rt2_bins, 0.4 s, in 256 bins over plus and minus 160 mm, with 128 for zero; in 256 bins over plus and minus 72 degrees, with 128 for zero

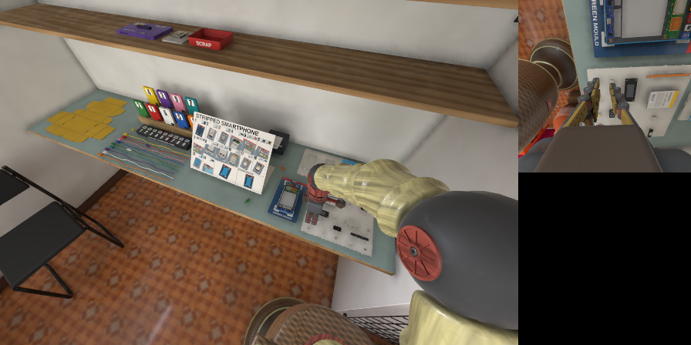R 443 218 869, 3 -11 -99, 99 15 1, 20. Camera 40 233 1613, 52 31 -79, 52 -86 0

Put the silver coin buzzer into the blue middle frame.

0 127 70 128 136 129 128 216
